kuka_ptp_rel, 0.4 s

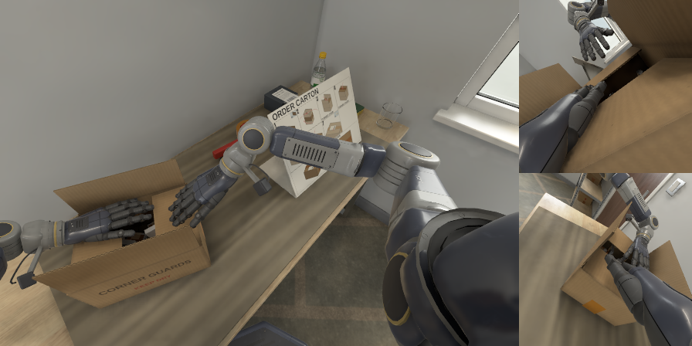R joints 38 69 -86 95 94 -65 -42, 425 -25 163, 0 4 -100, -4 100 4, 26, tips 56 104 74, 26 142 99, 6 148 107, -18 145 98, -40 123 85. L joints 61 56 -86 60 124 -77 -98, 486 219 78, 5 -45 -89, -10 89 -45, 31, tips 56 -104 75, 26 -143 97, 4 -156 99, -18 -144 97, -40 -124 85. Torso joints 618. Base. Head -20 50. Camera 104 -26 675, 60 -22 -77, -34 -94 0

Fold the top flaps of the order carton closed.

R: PTP_REL {A1 -4.84, A2 13.76, A3 3.50, A4 12.09, A5 -4.15, A6 -3.55, A7 34.07}
R: GRIP(28.3)
R: SET_middle({middle_x -0.6, middle_y 3.3, middle_z -4.2})
L: PTP_REL {A1 -0.04, A2 0.13, A3 -0.29, A4 -0.19, A5 0.47, A6 0.02, A7 -0.27}
L: GRIP(29.6)
L: SET_thumb({thumb_x 1.0, thumb_y 0.7, thumb_z 0.6})
L: SET_middle({middle_x -0.2, middle_y 0.7, middle_z 0.9})
L: SET_little({little_x -0.2, little_y 0.3, little_z -0.3})
